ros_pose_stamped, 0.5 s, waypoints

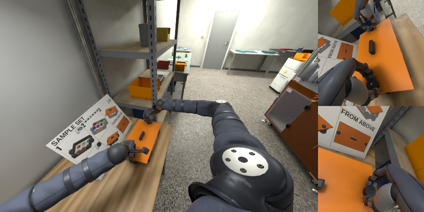R 605 -373 72, 0 0 -100, 98 21 0, 23, tips 15 27 124, 24 64 125, 7 67 126, -10 41 58, -21 40 52. L 453 -151 73, 0 0 -100, -81 58 0, 22, tips 18 -30 124, 23 -67 125, 6 -68 124, -10 -40 59, -21 -40 53. Base. Head -41 36. Camera 117 -57 638, 61 -53 -59, -65 -76 0
right_pose: {position: {x: 0.6050, y: -0.3728, z: 0.0717}, orientation: {x: -0.630, y: -0.777, z: 0.000, w: 0.000}}
right_gripper: {position: 0.0234}
right_thumb: {thumb_x: 0.0152, thumb_y: 0.0271, thumb_z: 0.1242}
right_index: {index_x: 0.0238, index_y: 0.0642, index_z: 0.1254}
right_middle: {middle_x: 0.0067, middle_y: 0.0668, middle_z: 0.1257}
right_ring: {ring_x: -0.0097, ring_y: 0.0411, ring_z: 0.0575}
right_little: {little_x: -0.0215, little_y: 0.0404, little_z: 0.0518}
left_pose: {position: {x: 0.4530, y: -0.1506, z: 0.0727}, orientation: {x: 0.458, y: -0.889, z: 0.000, w: 0.000}}
left_gripper: {position: 0.0224}
left_thumb: {thumb_x: 0.0178, thumb_y: -0.0303, thumb_z: 0.1238}
left_index: {index_x: 0.0234, index_y: -0.0671, index_z: 0.1248}
left_middle: {middle_x: 0.0060, middle_y: -0.0683, middle_z: 0.1244}
left_ring: {ring_x: -0.0100, ring_y: -0.0402, ring_z: 0.0592}
left_little: {little_x: -0.0214, little_y: -0.0404, little_z: 0.0533}
base: {forward: 0.0000, left: 0.0000, turn_left: 0.000}
head: {pan: -0.707, tilt: 0.630}

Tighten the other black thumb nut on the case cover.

right_pose: {position: {x: 0.6046, y: -0.3737, z: 0.0725}, orientation: {x: -0.771, y: -0.637, z: -0.001, w: 0.001}}
right_gripper: {position: 0.0081}
right_thumb: {thumb_x: 0.0170, thumb_y: 0.0494, thumb_z: 0.1172}
right_index: {index_x: 0.0219, index_y: 0.0540, index_z: 0.1223}
right_middle: {middle_x: 0.0055, middle_y: 0.0528, middle_z: 0.1207}
right_ring: {ring_x: -0.0107, ring_y: 0.0423, ring_z: 0.0560}
right_little: {little_x: -0.0216, little_y: 0.0416, little_z: 0.0506}
left_pose: {position: {x: 0.4531, y: -0.1504, z: 0.0735}, orientation: {x: 0.351, y: -0.936, z: -0.001, w: 0.000}}
left_gripper: {position: 0.0079}
left_thumb: {thumb_x: 0.0157, thumb_y: -0.0604, thumb_z: 0.1108}
left_index: {index_x: 0.0215, index_y: -0.0512, index_z: 0.1199}
left_middle: {middle_x: 0.0053, middle_y: -0.0544, middle_z: 0.1195}
left_ring: {ring_x: -0.0100, ring_y: -0.0412, ring_z: 0.0566}
left_little: {little_x: -0.0214, little_y: -0.0413, little_z: 0.0517}
